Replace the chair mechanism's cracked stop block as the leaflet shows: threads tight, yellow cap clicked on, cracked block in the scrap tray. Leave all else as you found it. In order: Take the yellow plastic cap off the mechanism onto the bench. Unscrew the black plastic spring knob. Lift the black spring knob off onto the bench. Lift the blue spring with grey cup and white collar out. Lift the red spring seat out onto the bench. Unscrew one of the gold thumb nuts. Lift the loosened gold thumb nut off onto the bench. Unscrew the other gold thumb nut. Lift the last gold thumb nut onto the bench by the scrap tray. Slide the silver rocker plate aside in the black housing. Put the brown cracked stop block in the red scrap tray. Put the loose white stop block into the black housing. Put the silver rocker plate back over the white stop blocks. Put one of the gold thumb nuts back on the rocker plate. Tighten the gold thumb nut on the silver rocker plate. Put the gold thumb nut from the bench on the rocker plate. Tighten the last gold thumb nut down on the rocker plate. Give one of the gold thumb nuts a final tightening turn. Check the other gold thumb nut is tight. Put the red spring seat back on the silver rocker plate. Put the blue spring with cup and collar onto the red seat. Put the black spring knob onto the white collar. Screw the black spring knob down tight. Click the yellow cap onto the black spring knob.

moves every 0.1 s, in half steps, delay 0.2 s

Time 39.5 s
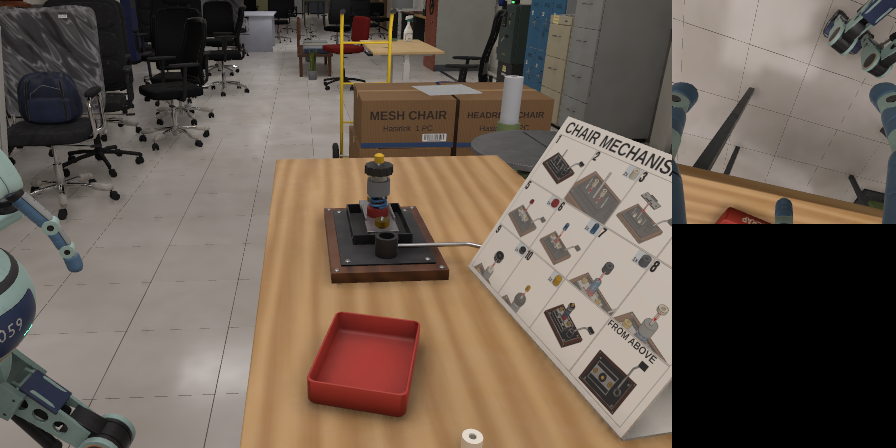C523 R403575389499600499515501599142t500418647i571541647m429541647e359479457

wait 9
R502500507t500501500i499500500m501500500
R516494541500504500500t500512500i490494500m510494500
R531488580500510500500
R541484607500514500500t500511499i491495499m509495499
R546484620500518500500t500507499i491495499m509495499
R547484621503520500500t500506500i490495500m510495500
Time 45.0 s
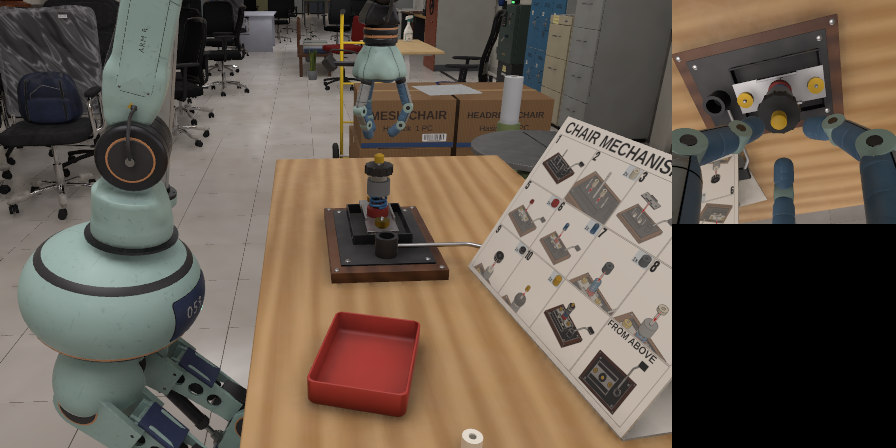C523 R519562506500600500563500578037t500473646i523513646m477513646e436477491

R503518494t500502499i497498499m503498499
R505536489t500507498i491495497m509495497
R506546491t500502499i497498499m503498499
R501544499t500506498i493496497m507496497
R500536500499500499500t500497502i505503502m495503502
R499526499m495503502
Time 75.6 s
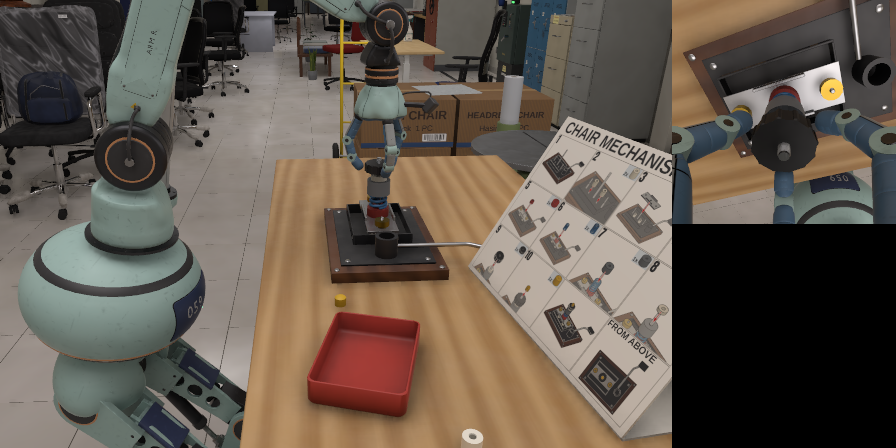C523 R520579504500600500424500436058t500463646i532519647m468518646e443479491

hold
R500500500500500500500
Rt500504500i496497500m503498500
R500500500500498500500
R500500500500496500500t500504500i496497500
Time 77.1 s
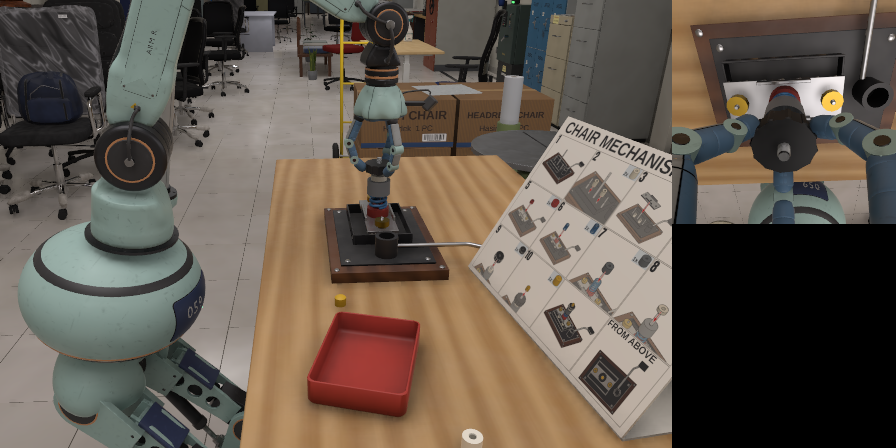C523 R520579504500600500461500408045t500469646i526517646m474515646e442479491

R500498500501380499500m520490491
R501498501501382499500
R500498503501382499500
R500498503500382500500i480483489
R500498503500382500500
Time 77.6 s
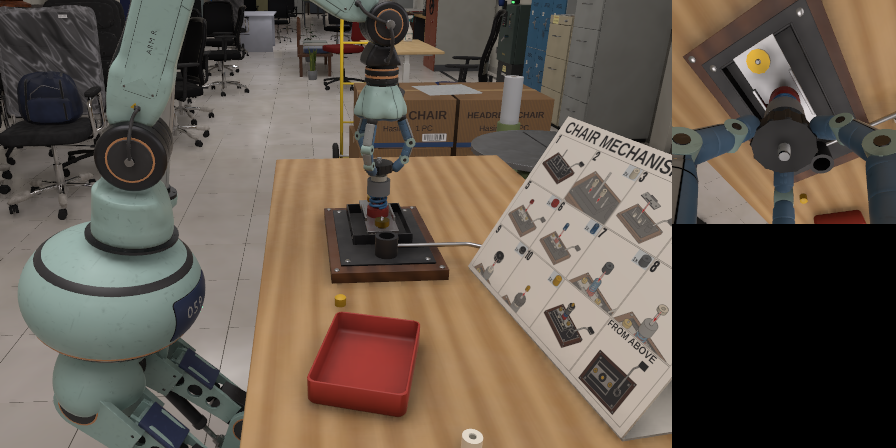C523 R520579504500600500564500423045t500470646i526517646m474515646e442479491

R500498503501382499500
R499498501501380499500
R499498501500380500500
R499498501500382500500i481482490m521491491
R499498501501382499500
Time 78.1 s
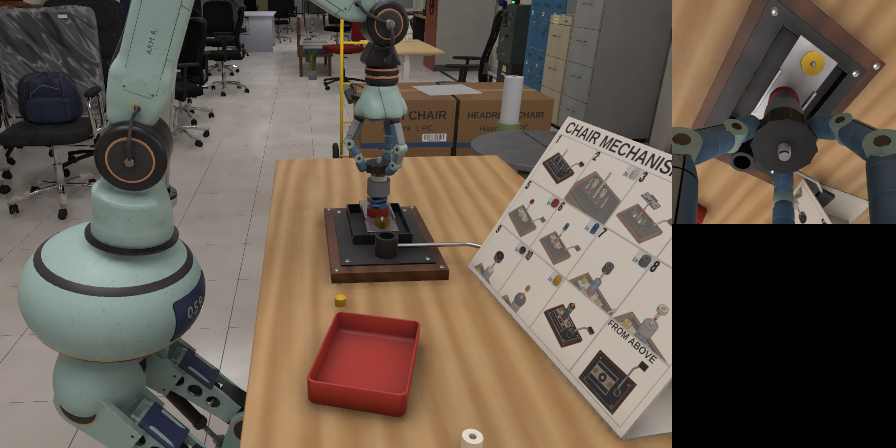C523 R520579504500600500599500512045t500470646i526517646m474515646e442479491

R499498501501380499500
R499498501500382500500
R499500501500380500500
R499500501501382499500
R497498500501380499500
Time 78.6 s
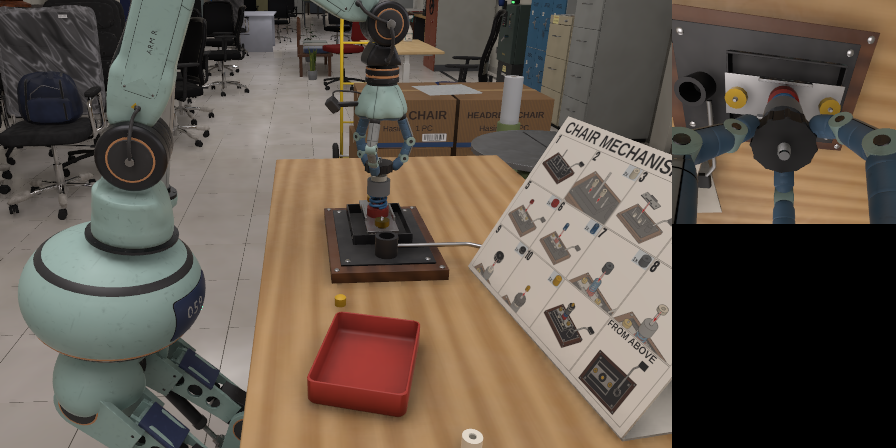C523 R520579504500600500534500594045t500469646i527516646m474515646e442479491

R497498500500380500500
R497500500500380500500
R497498500500382500500
R499498499501384499500
R499500499501388499500
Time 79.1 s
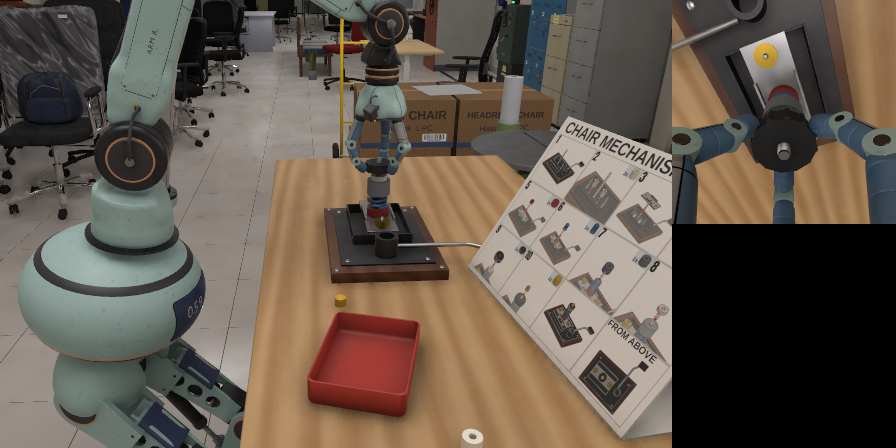C523 R520579505500600500424500565045t500469646i527516646m474515646e442479491

R499500499500430500500
R500498500500474500500
hold
hold
hold
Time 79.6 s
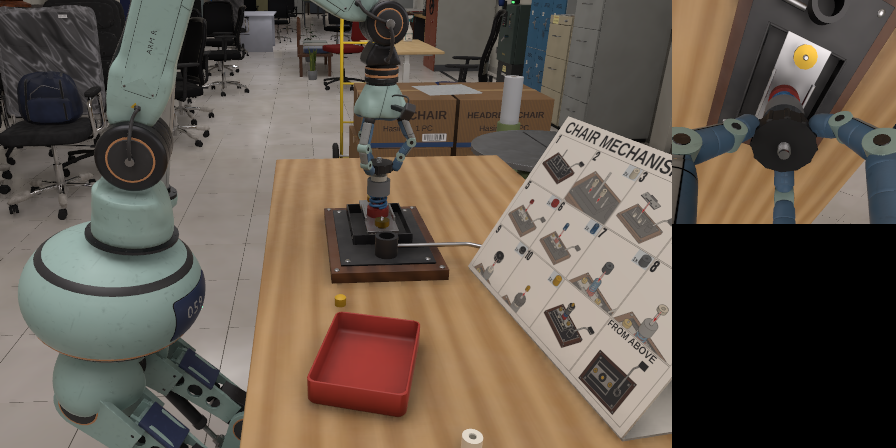C523 R520579505500600500400500505045t500469646i527516646m475515646e442479491

hold
hold
Ri480482490
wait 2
R501498499500502500500t500509498i489491496m510495497
R500498497501512501500t500501500i499500500m500499500
R500498497501548501500t500498500i502501500m498501500
R501498499499588501500t500496500i503502500m497502500
R500500500499606501500t500496499i504502499m497502499
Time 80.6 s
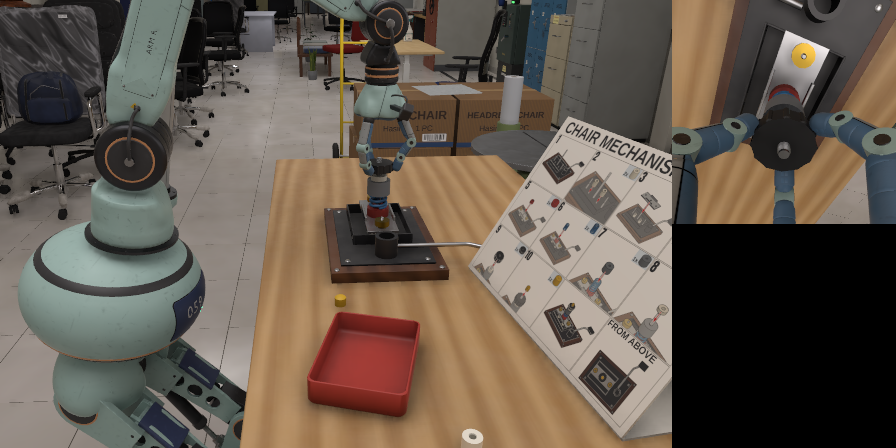C523 R520579505500600500401500514048t500468647i528517647m473516646e442479491

R499500501499610501500
R500500500501612501500t500498500i502501500m497501500
R500500500500612500500
R499500499499610501500m498501501
R500500500499610501500
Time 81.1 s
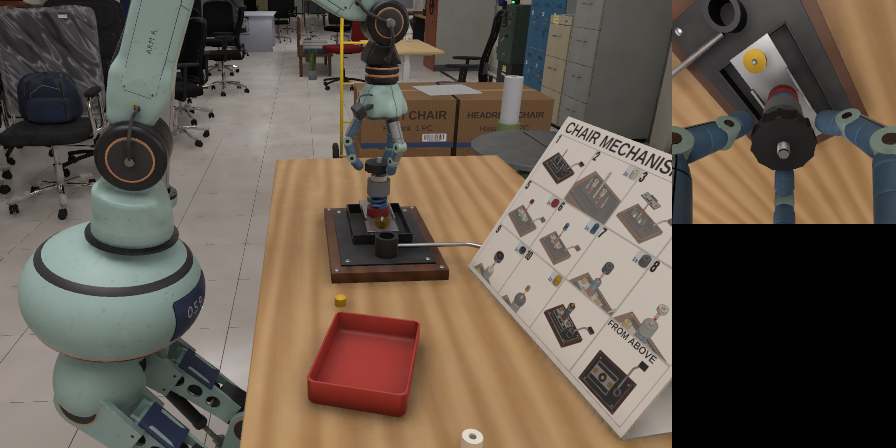C523 R520579505500600501458500591057t500463646i532519646m470518646e442479491

R500500500501610501500
R500500500501610501500m499500500
R500500500499610501500
R500500500499610501500
R500500500500610500500
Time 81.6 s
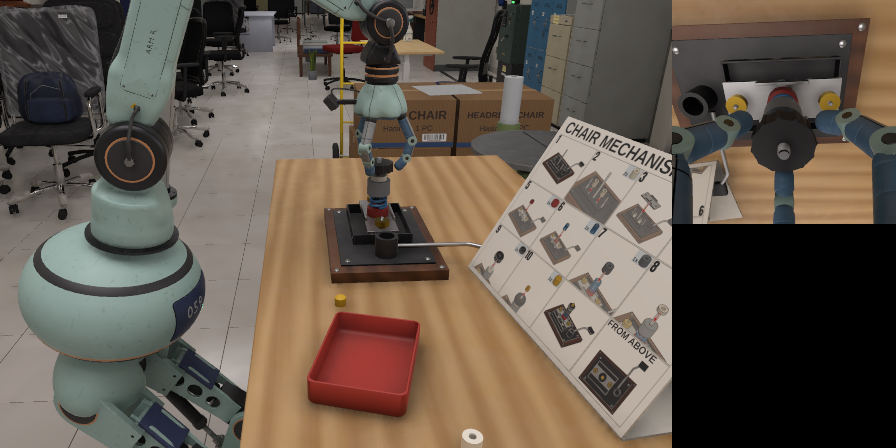C523 R520578504500600500556500583058t500463646i532519647m468519646e442479491

R500500500500610500500
R500500500500610500500
R500500500500612503500
R500500500500610503500
R500500500500610500500
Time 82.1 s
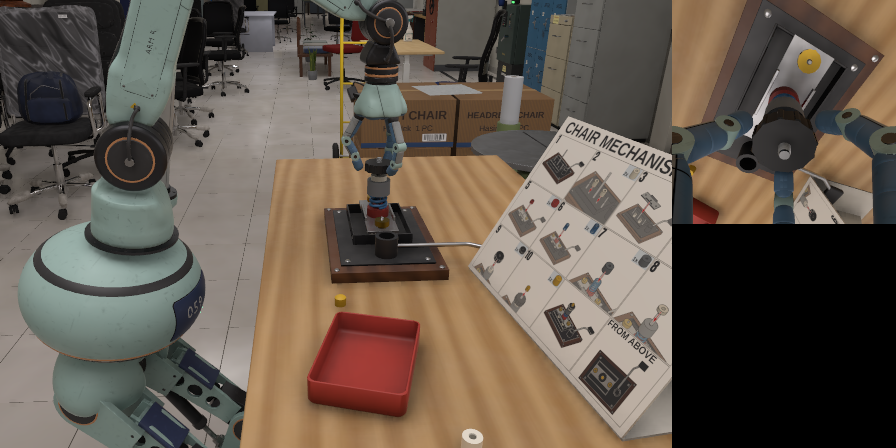C523 R520578504500600500600500494059t500463646i532519647m467519646e442479491

R500500500500610500500
R500500500500610500500
R500500500499612501500
R500500500499612501500
R500500500500610500500
